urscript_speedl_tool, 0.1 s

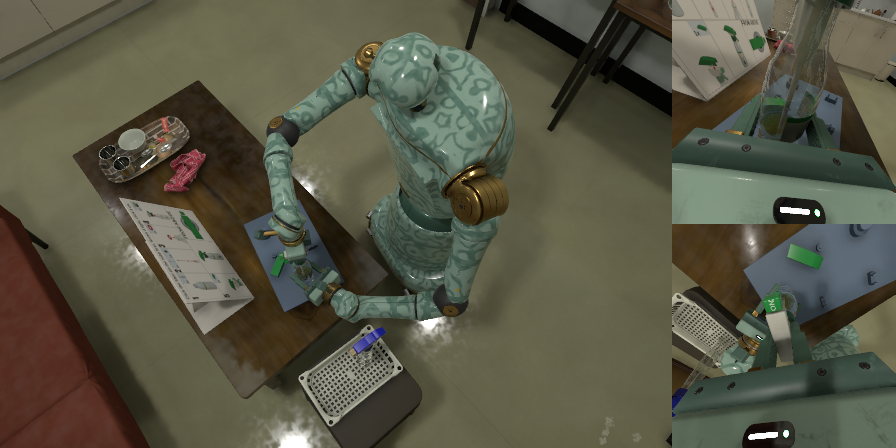R -155 1135 478, 0 100 0, -21 0 98, 19. L -165 1277 485, -75 18 64, 65 0 76, 56. Base. Camera 1866, -4 89 45, 100 4 0

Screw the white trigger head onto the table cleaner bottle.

speedl(in_tool([-0.002, -0.003, 0.005, 0.00, 0.00, 0.00]), a=5) # right
rq_move(255) # right
speedl(in_tool([0.000, 0.000, 0.000, 0.00, 0.00, 0.00]), a=5) # left
rq_move(147) # left
set_base([0.000, 0.000, 0.00])
